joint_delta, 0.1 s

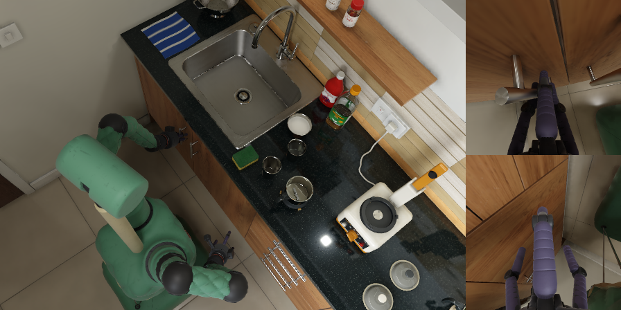R joints 46 -1 85 102 131 42 -125, 314 -164 551, 61 35 -71, -61 -35 -71, 84. L joints 42 -14 83 88 -29 -31 -11, 442 375 613, 72 10 -69, 14 -99 1, 19. Torso joints 26. Camera -5 -418 2508, 28 27 -92, 80 -60 7

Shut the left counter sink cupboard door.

L499500502497504498494527
